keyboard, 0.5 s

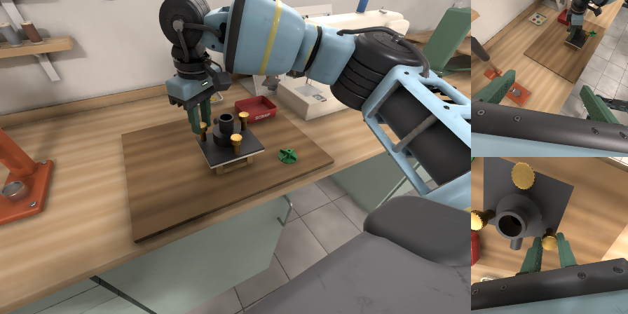R -80 281 392, -1 100 0, -55 0 -83, 25. L -387 33 127, 39 67 63, 76 16 -63, 110. Base. Head -29 45. Camera 1307, 0 70 71, 100 0 0

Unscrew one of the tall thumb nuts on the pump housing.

R> e41 z15
